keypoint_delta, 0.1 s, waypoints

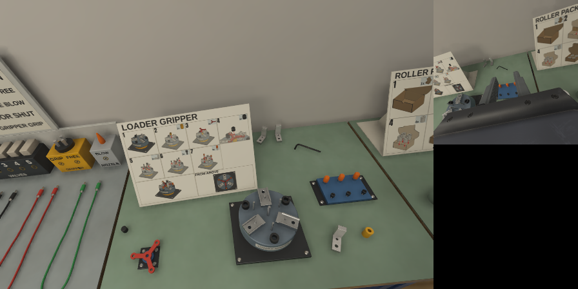R 436 359 299, -19 51 84, 98 3 20, 36. Base. Camera 683, -7 72 69, 100 10 0

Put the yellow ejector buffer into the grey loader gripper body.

R488545501502513490492513490 B500501500
